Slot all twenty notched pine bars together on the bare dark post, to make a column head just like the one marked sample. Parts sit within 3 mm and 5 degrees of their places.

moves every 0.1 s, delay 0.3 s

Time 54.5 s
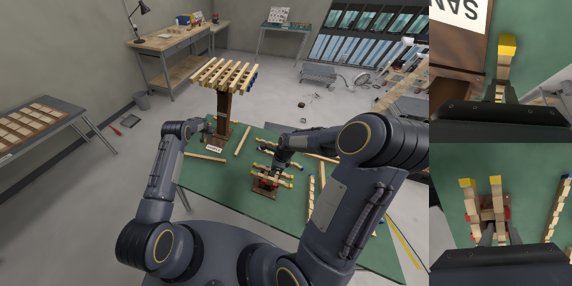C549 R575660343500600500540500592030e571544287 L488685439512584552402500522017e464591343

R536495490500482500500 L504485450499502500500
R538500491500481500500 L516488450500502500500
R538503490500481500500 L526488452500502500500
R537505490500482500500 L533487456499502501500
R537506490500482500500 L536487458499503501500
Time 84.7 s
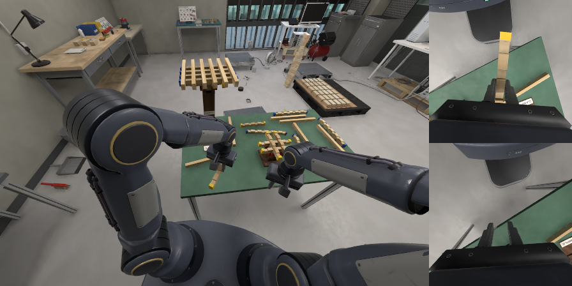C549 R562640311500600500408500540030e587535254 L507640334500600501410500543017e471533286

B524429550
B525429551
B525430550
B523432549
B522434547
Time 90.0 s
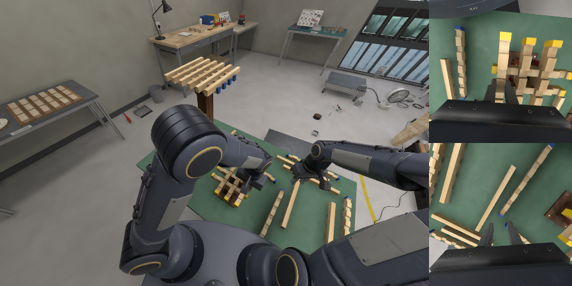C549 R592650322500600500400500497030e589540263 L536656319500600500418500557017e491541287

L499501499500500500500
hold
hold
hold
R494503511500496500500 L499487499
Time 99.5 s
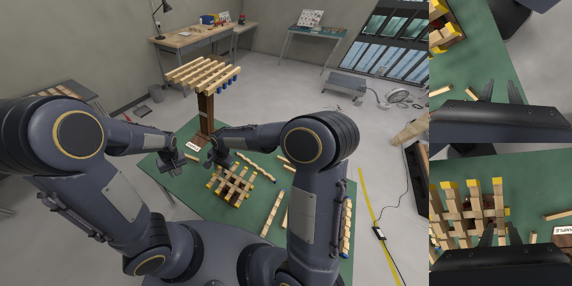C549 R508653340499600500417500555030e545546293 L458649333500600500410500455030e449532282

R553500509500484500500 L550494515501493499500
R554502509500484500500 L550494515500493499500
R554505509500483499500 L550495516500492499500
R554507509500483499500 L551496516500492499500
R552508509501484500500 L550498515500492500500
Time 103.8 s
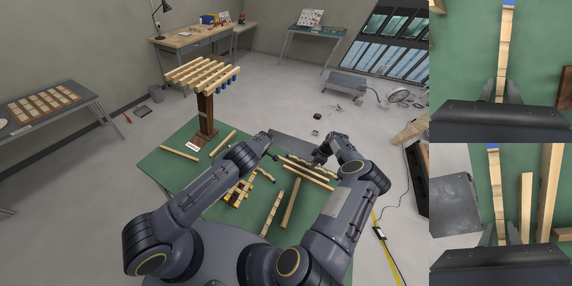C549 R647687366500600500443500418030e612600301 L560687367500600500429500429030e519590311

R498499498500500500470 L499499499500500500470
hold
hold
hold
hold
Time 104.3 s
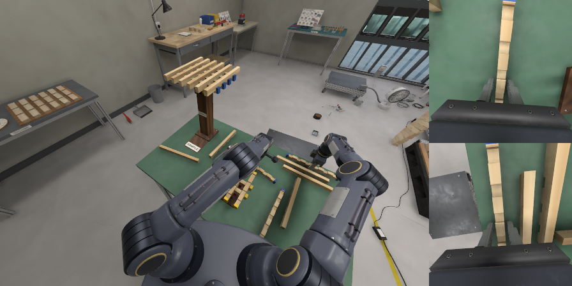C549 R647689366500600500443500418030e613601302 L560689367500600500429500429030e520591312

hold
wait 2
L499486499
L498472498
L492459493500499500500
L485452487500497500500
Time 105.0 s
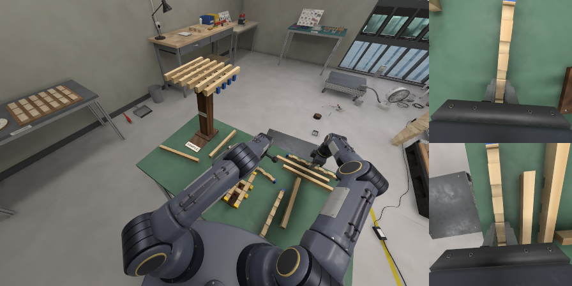C549 R647689366500600500443500418017e613601302 L560689367500600500429500429017e520591312

L479450481500496500500e490455478
L475454477499496501500
L472457475499495501500
L470459473500495500500
L467463470500496500500
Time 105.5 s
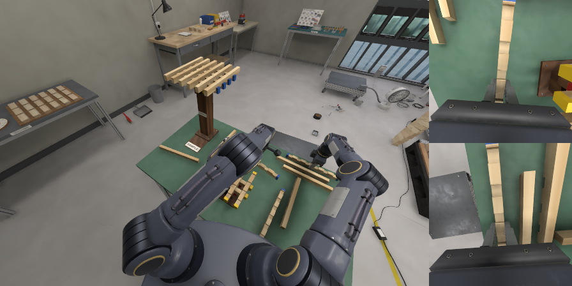C549 R647689366500600500443500418017e613601302 L555668362500600501432501427017e516572304

L464469467500496501500
L461478465500495501500
L460488464499495500500
L466500470499497500500
L475509477500498501500
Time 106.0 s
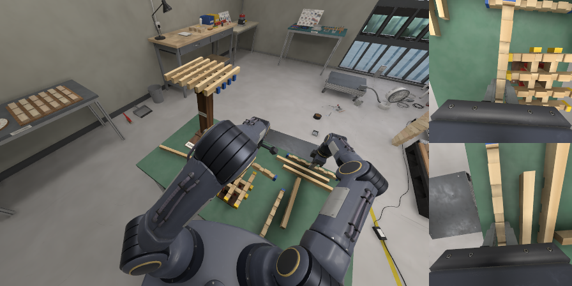C549 R648689366500600500443500418017e613601302 L539648348500600501438501422017e503550289

L486514487
L495513495500499500500
L498508499
hold
hold
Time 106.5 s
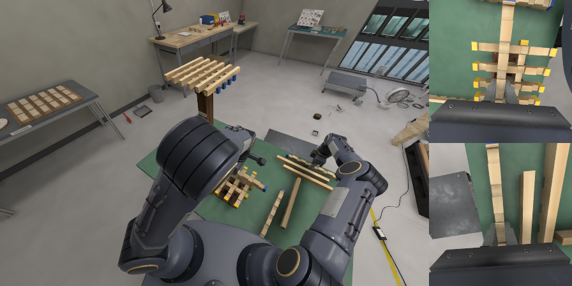C549 R648689366500600500443500418017e613601302 L525649334500600500442500418017e495541281

hold
L499504500
L498509500500500501500
L498511500
L499509500500500500513
L499505499
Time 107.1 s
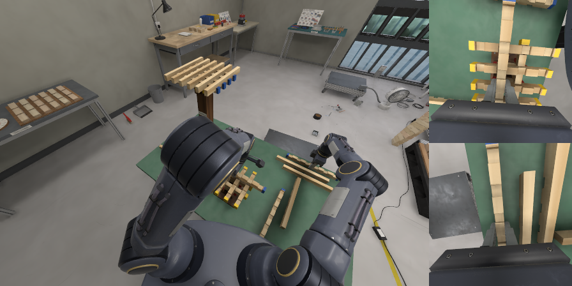C549 R648689366500600500443500418017e613601302 L524653334500600500443500418017e496543282

hold
L499500499
hold
hold
hold
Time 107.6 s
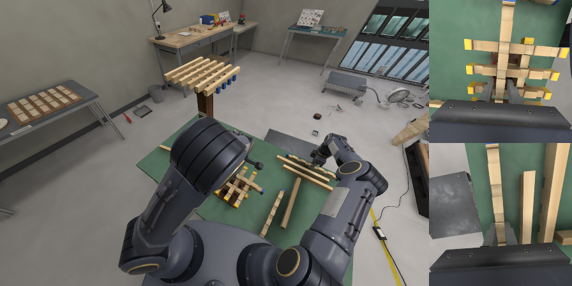C549 R648689366500600500443500418017e613601302 L524656334499600500443500418030e498544283

R499486500 L499487499
R496473499 L497476500500501500500
R485464495 L487475502500507500500
R471463490 L476482504500514500500e479489500
R460468487 L469489505500517500500e478490504
R453474484 L467494506500518500500
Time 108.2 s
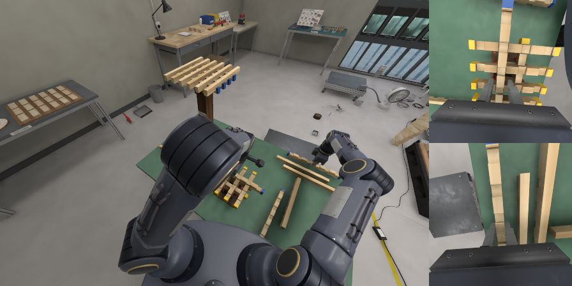C549 R645680366500600500443500418017e612593300 L522649335499600500439500421030e493541281

R451479483 L466498507500518500500
R452481483e489468485 L466499506500518500500
R450481483 L466499506500518500500
R450481483 L466500506500518500500
R450481483 L466500507500517500500
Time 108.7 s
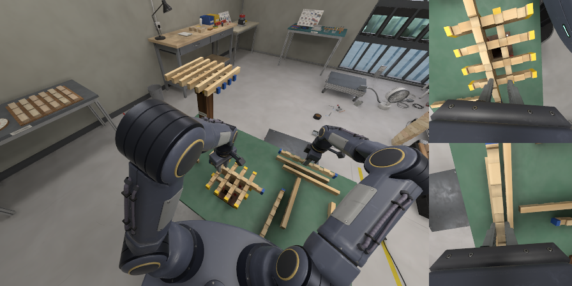C549 R622667358500600500443500418017e607569291 L505646338500600500417500445030e479536285

R451481484 L466500507500517500500
R450481484 L466500506500518500500
R450481483 L466500506501518500500
R451482483 L467500506501517500500
R450482483 L466500506500517500500
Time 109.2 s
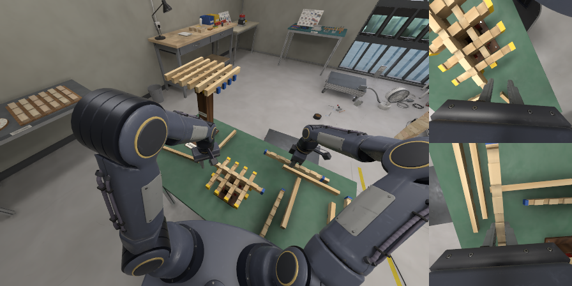C549 R598658350500600500443500418017e600557285 L489646342500600500404500472030e469534288

R449483483 L466500507500518500500
R449484483 L466500507500518500500
R451486483 L467499506500517501500
R449487482 L466499506500518501500
R449489482 L467500506500518500500
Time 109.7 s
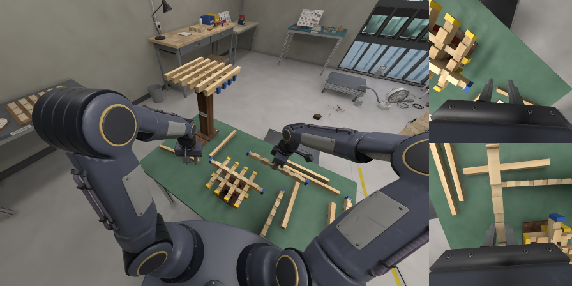C549 R571649341500600500443500418017e590547280 L472646346501600500400501505030e456534291

R448490482 L467500506500517500500
R448493482 L472500505501515500500
R448496482 L478500504501512500500
R449500483 L489499502
R451503483 L497499500500502501500
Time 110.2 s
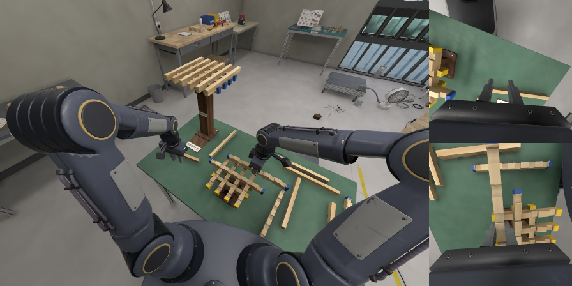C549 R544644332500600500443500418017e582542278 L454646350500600500407500536030e447535292

R463510487
R474515490
R487516495
R496514497
R501508499
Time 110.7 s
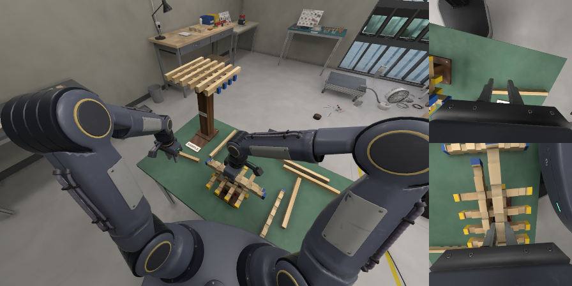C549 R520646325500600500443500418017e570541284 L450647351500600500410500544030e444535293

hold
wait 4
R502500499 L501499499
L502499499
hold
hold
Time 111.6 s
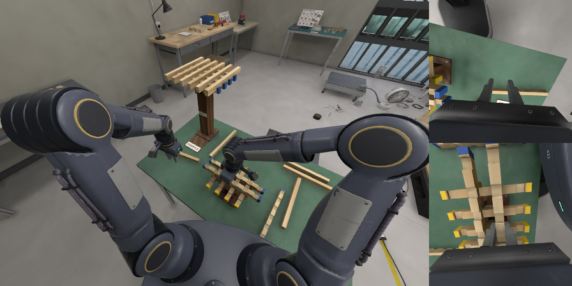C549 R518651324500600500443500418017e567543288 L450647351500600500410500544030e444535293

hold
R500504499
R500509499
R500511499
R500510499501500500513
R501506499
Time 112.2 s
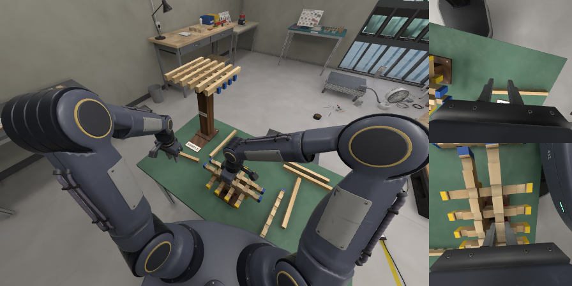C549 R518653324500600500443500418017e566544289 L450647351500600500410500544030e444535293

hold
hold
hold
hold
hold
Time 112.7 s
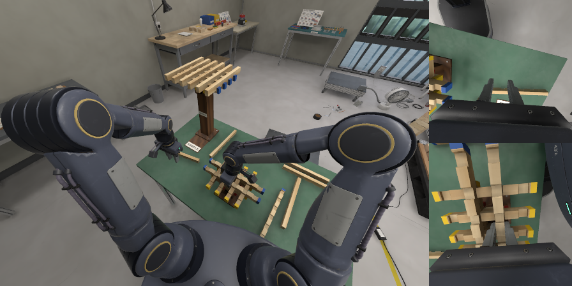C549 R518656324500600501443500418017e565545290 L450647351500600500410500544030e444535293

hold
R500488499
R504476499500501500500e512494487
R520474498500507500500
R539481498500513500500
R549489498500516500500
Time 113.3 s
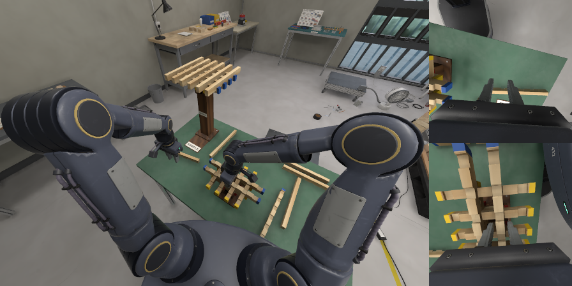C549 R518653324500600501443500418030e566544289 L450647351500600500410500544030e444535292

R553495497500517500500
R553499497500517500500
R553500498500517500500
R553500498499517500500
R554500498500517500500
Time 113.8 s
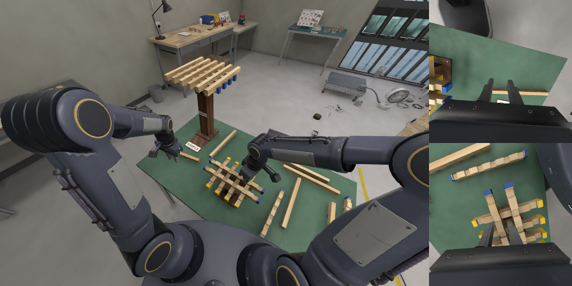C549 R541646323500600501424500435030e578539275 L450646351500600500410500544030e444535293

R553500498500516499500
R554500497500516499500
R553500497500517500500
R552500498500517500500
R545500498500514499500
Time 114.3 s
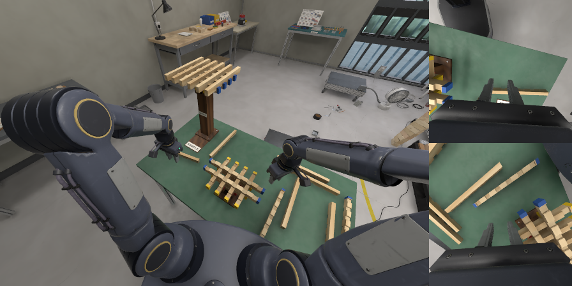C549 R569646323500600500408500462030e585538264 L450646351500600500410500544030e444535293

R534500498500510499500
R519500498500506499500
hold
hold
hold
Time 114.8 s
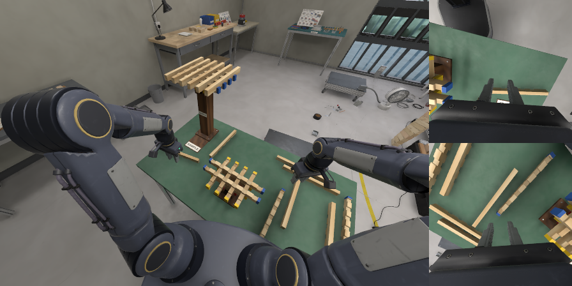C549 R592647322500600500401500486030e589539260 L450646351500600500410500544030e444535293

hold
hold
hold
R499499500
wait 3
B498502495
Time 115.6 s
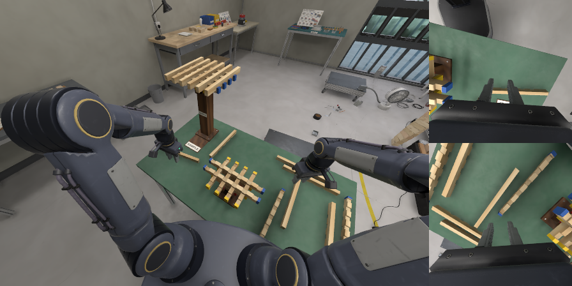C549 R593647322500600500401500487030e589539261 L450646351500600500410500544030e444535293

B494509481
R499499498 B489518463
B485525450
B483526446
B485523452
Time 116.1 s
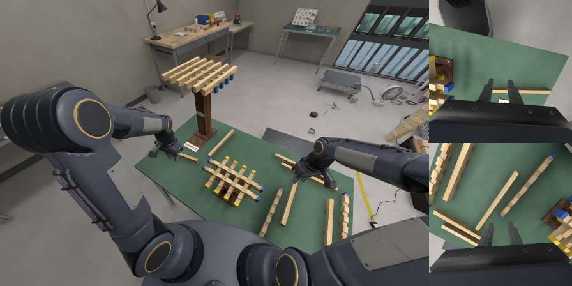C549 R592647322500600500401500487030e588539260 L450646350500600500410500544030e443535292

B489516467
B495507485
hold
hold
hold
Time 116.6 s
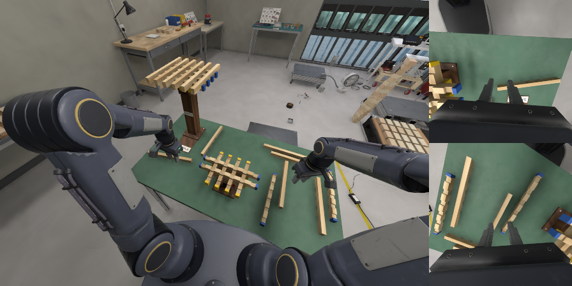C549 R593646322500600500401500487030e590539262 L451646351500600500410500544030e445535293

hold
R510499498500504500500 L511499496500500500500
R522500498500509500500 L525498493499500501500
R535500497500513500500 L539497490498500502500
R542499497500516500500 L547497487497500501500
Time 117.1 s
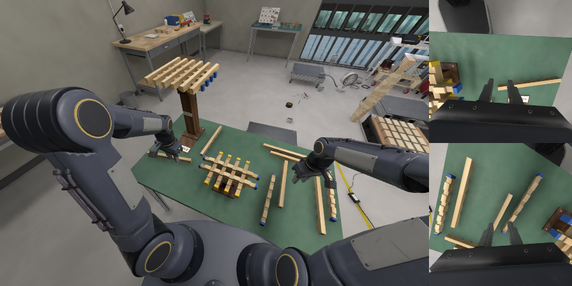C549 R594646322500600500401500489030e590539261 L452646350500600500410500544030e445535293

R545499496500517500500 L549497486497500501500
R545499496500518500500 L551496486497500501500
R545499496501517500500 L550496486497500501500
R544499496500517500500 L551497486497500501500
R537499497500514499500 L550497486497500501500
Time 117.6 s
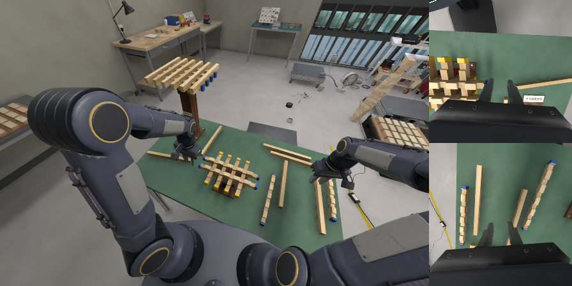C549 R613647321500600500401500514030e592541261 L473645345497600496410499544030e452535293

R529499497500511499500 L550496486497500501500
R516499498500506500500 L550496486497500501500e533505501
L550497487497500501500e533507501
L550497487497500501500e532509501
R498499499500500499500 L550496486497500500500e531510501
